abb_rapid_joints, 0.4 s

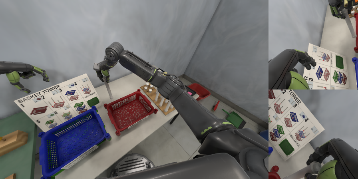R joints 73 4 -56 75 57 -79 9, 554 94 322, 0 0 -100, 64 77 0, 13, tips 15 30 124, 24 58 125, 6 58 124, -9 41 57, -21 40 52. L joints 80 75 -56 96 97 -78 -10, 477 383 403, -1 0 -100, -85 52 0, 65, tips 15 -7 124, 24 -86 125, 6 -87 125, -10 -40 66, -21 -39 60. Torso joints 465. Base. Head -10 47. Camera 102 -11 694, 67 -12 -73, -17 -98 0
T_ROB_R: MoveAbsJ [73.1,3.7,-56.1,75.3,56.8,-78.8,9.4], vmax, fine, tool0;
T_ROB_R: g_MoveTo 13.1;
T_ROB_R: Set_thumb [15.1,30.0,124.1];
T_ROB_R: Set_index [23.8,57.9,125.2];
T_ROB_R: Set_middle [5.9,58.2,124.3];
T_ROB_R: Set_ring [-9.4,40.7,57.0];
T_ROB_R: Set_little [-21.3,40.4,51.6];
T_ROB_L: MoveAbsJ [80.3,75.4,-56.1,96.4,97.1,-78.4,-10.2], vmax, fine, tool0;
T_ROB_L: g_MoveTo 65.2;
T_ROB_L: Set_thumb [15.2,-6.7,124.3];
T_ROB_L: Set_index [23.8,-86.5,125.3];
T_ROB_L: Set_middle [5.8,-87.2,125.4];
T_ROB_L: Set_ring [-9.8,-39.8,65.8];
T_ROB_L: Set_little [-21.0,-38.8,59.7];
Set_torso [465.4];
Set_base [0.0,0.0,0.0];
Set_head [-10.0,47.0];

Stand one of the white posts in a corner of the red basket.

T_ROB_R: MoveAbsJ [75.7,-1.7,-61.9,70.4,57.0,-74.4,13.4], vmax, fine, tool0;
T_ROB_R: g_MoveTo 0.0;
T_ROB_R: Set_thumb [16.3,47.0,118.5];
T_ROB_R: Set_index [21.7,47.7,121.1];
T_ROB_R: Set_middle [6.2,50.8,120.8];
T_ROB_R: Set_ring [-10.5,42.2,56.0];
T_ROB_R: Set_little [-21.6,42.1,51.2];
T_ROB_L: MoveAbsJ [80.4,75.3,-56.1,96.6,97.0,-78.4,-10.0], vmax, fine, tool0;
T_ROB_L: g_MoveTo 65.4;
T_ROB_L: Set_thumb [15.2,-6.4,124.3];
T_ROB_L: Set_index [23.9,-86.2,125.3];
T_ROB_L: Set_ring [-9.8,-40.0,66.0];
T_ROB_L: Set_little [-21.2,-39.1,59.8];
Set_base [0.0,-0.1,0.0];
